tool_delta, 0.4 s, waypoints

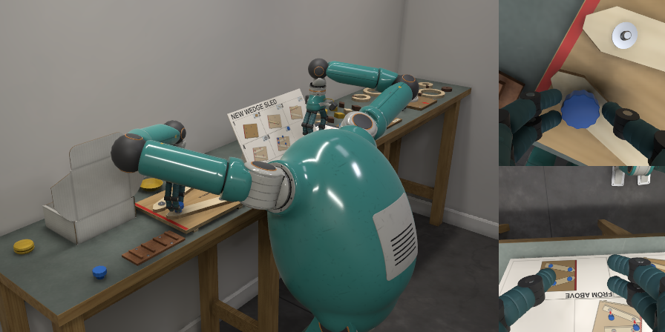R 236 697 1902, 0 100 0, -65 0 -76, 49, tips 0 -34 146, 12 32 147, -12 32 147. L -225 802 1559, 0 100 0, 22 0 98, 38, tips 0 28 146, 12 -27 147, -12 -27 147. Base. Camera 865, 0 40 92, 100 0 0

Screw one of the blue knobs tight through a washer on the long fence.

R499500500500500500499t500500500i500500500m500500500 L501499500501500395499t500500500i500501500m500500500 B500500500
